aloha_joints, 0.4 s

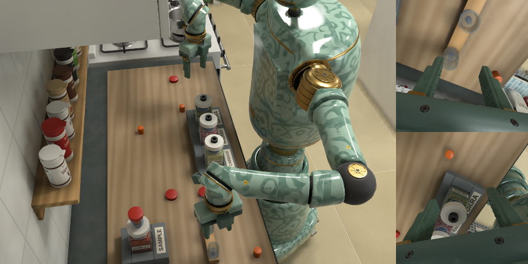R joints 106 31 -85 125 -116 113 108, 345 -89 213, 1 1 -100, -78 -63 -2, 70. L joints 104 88 -101 107 122 -105 -24, 379 483 120, -1 0 -100, -98 -22 1, 52. Torso joints 349. Base. Camera 517 1010 1037, -11 -69 -71, -99 16 0
[1.809, 1.531, -1.766, 1.875, 2.137, -1.836, -0.425, 0.48, 1.850, 0.548, -1.485, 2.187, -2.017, 1.981, 1.890, 0.64, 0.349, 0.000, 0.000, 0.000]

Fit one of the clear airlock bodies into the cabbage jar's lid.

[1.775, 1.512, -1.779, 1.790, 2.098, -1.761, -0.462, 0.48, 1.952, 0.906, -1.537, 2.330, -1.952, 2.000, 1.341, 0.64, 0.349, 0.000, 0.000, 0.000]
